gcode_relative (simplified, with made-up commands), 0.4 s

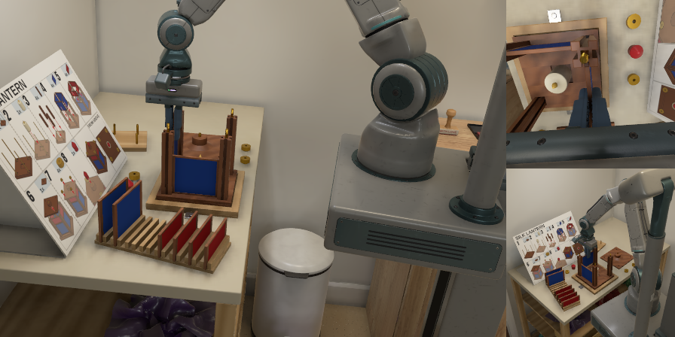R 525 -22 138, 0 0 -100, 99 14 0, 4. Base. Camera 170 1045 619, 14 -89 -44, -98 -20 8

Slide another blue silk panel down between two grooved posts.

G91 G1 X0.1 Y-0.9 Z-29.7 A0.0 B0.0 C0.0 S0.0
